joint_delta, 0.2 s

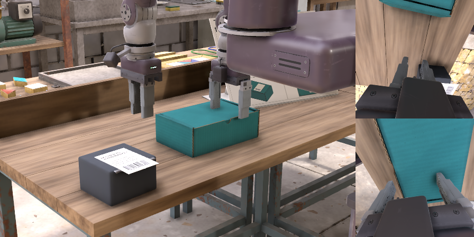R joints -22 41 42 83 -2 13 -69, 398 -53 86, 1 0 -100, 100 5 1, 93. L joints 3 28 49 87 0 16 -90, 406 206 128, 0 0 -100, -100 -5 0, 30. Torso joints 859. Base. Camera -592 832 493, 77 -56 -31, -59 -81 0

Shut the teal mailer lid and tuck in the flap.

R512472497521515514474481 L499499501501494498507500 B500500500
